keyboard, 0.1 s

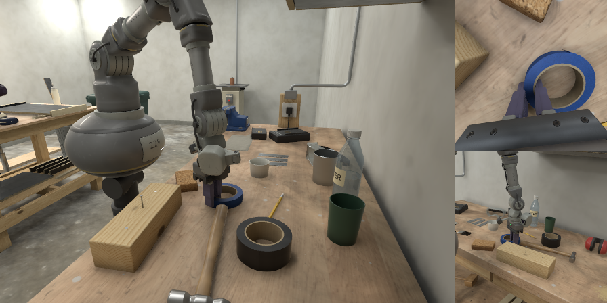R -46 370 647, 0 100 0, 65 0 76, 18. Camera 388, 0 33 94, 100 1 0

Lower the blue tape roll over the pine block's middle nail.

> x18
